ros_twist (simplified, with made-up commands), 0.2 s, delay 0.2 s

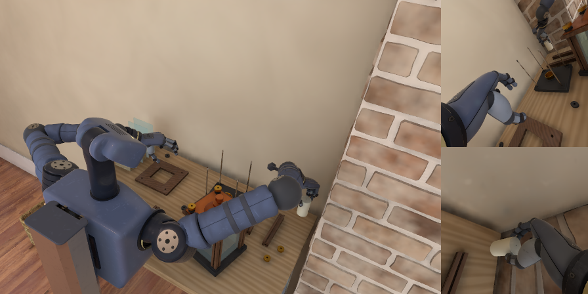R 640 -445 973, -3 -26 -97, 95 -32 6, 37, tips 15 20 124, 24 72 125, 6 73 125, -10 42 57, -21 40 53. L 481 115 1041, 33 -33 -88, -62 63 -47, 66, tips 15 -6 124, 24 -87 125, 6 -87 125, -10 -41 66, -22 -39 60. Base. Camera -447 -606 1994, 71 36 -61, 50 -86 7

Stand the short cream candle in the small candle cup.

right_twist: {linear: {x: 0.002, y: -0.002, z: 0.085}, angular: {x: 0.00, y: 0.00, z: 0.00}}
right_gripper: {position: 0.022}
right_thumb: {thumb_x: 0.000, thumb_y: 0.000, thumb_z: 0.000}
right_index: {index_x: 0.000, index_y: 0.000, index_z: 0.000}
right_middle: {middle_x: 0.000, middle_y: 0.000, middle_z: 0.000}
right_ring: {ring_x: 0.000, ring_y: 0.000, ring_z: 0.000}
right_little: {little_x: 0.000, little_y: 0.000, little_z: 0.000}
left_twist: {linear: {x: 0.000, y: 0.000, z: 0.000}, angular: {x: 0.00, y: 0.00, z: 0.00}}
left_gripper: {position: 0.066}
left_thumb: {thumb_x: 0.000, thumb_y: 0.000, thumb_z: 0.000}
left_index: {index_x: 0.000, index_y: 0.000, index_z: 0.000}
left_middle: {middle_x: 0.000, middle_y: 0.000, middle_z: 0.000}
left_ring: {ring_x: 0.000, ring_y: 0.000, ring_z: 0.000}
left_little: {little_x: 0.000, little_y: 0.000, little_z: 0.000}
cmd_vel: {linear: {x: 0.000, y: 0.000}, angular: {z: 0.00}}
